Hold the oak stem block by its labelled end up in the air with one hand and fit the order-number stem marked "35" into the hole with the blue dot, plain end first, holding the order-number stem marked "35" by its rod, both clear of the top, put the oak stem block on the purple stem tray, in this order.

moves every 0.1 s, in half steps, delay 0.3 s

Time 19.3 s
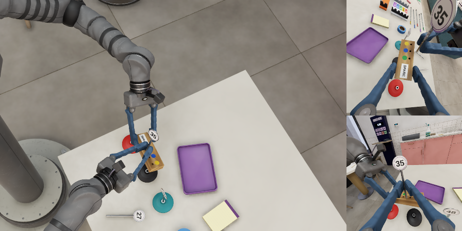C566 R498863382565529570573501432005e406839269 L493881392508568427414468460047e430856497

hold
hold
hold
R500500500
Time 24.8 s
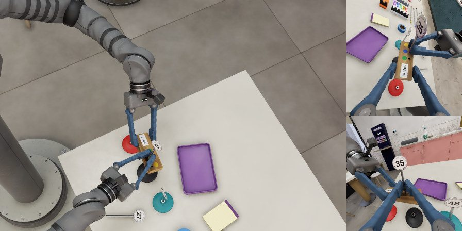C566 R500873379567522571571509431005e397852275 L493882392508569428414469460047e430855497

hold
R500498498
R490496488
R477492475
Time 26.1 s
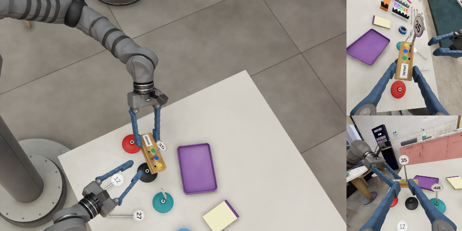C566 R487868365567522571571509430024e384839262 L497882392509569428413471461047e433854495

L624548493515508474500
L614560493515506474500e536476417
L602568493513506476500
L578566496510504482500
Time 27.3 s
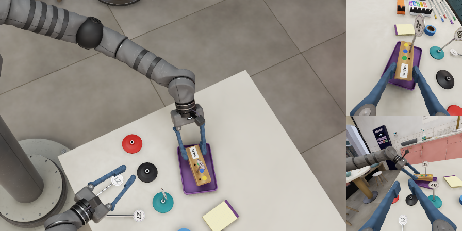C566 R483865362567522571571509430024e380834259 L535900389521575437406500467047e448844468

L500512500
L502524500498500498500
L500532500
L500532500
L500528502
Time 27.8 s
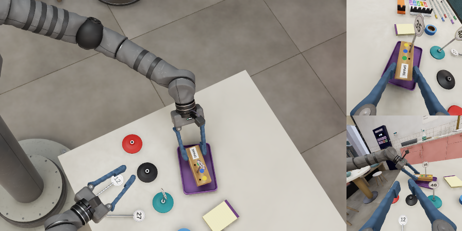C566 R483865362567522571571509431024e380834259 L536901389521575437406500467047e448844468

L500522500
L500514500
hold
hold
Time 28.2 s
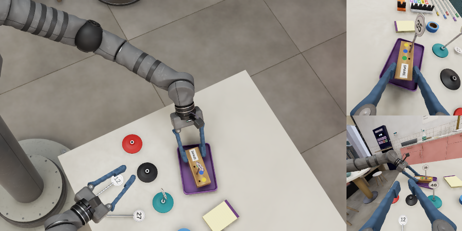C566 R483865362567522571571509430024e380834259 L536905389522574437405500467047e447845467

hold
hold
L500502500502500500510
L500502500502500500509
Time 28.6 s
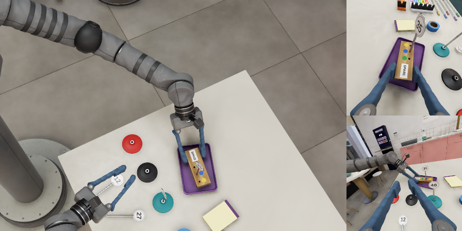C566 R483865362567522571571509431024e380834259 L536907389522574436406500467047e447846466

hold
hold
L500496502
L498486508
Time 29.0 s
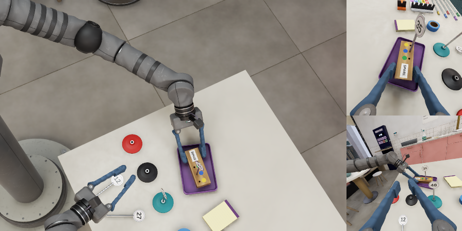C566 R483865362567522571571509431024e380834259 L536907389522574437406500467056e447846466

L495472520500500500503
L487450540
L480430563500500500511
L470416583
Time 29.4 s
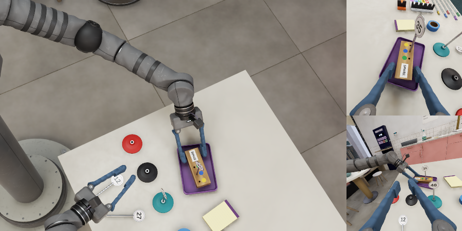C566 R483865362567522571571509431024e380834259 L536907389522574437406500467056e447846466

L466412593500500500503e477492613
L466422587e477490599
L472438573e480490577
L481462547
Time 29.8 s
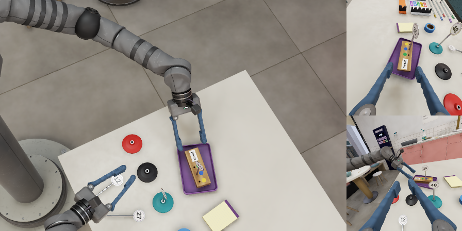C566 R483865362567522571571509431024e380834259 L533898397523574437406501467067e445846478

hold
L496492510
hold
hold
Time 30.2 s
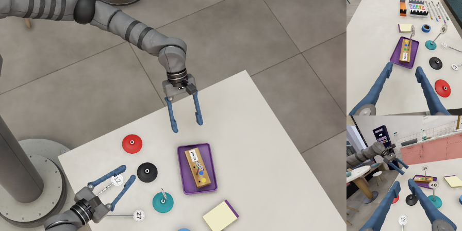C566 R483865362567522571571509431024e380834259 L529887410523574437406501466070e442844492

hold
hold
hold
hold
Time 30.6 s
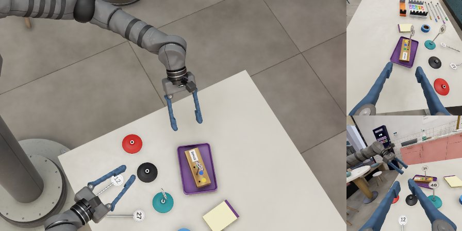C566 R483865362567522571571509431024e380834259 L528886410523574437406501467070e441844493

hold
hold
hold
hold
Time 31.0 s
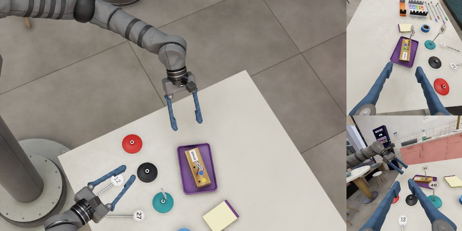C566 R483865362567522571571509431024e380834259 L528886410523574437406501467070e441844493

hold
hold
hold
hold
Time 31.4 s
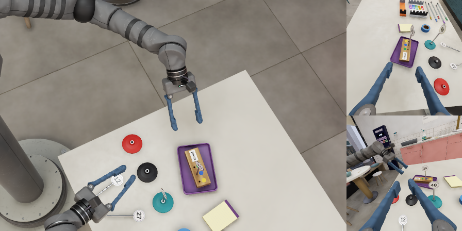C566 R483865362567522571571509431024e380834259 L528886410523574437406501467070e441844493

done
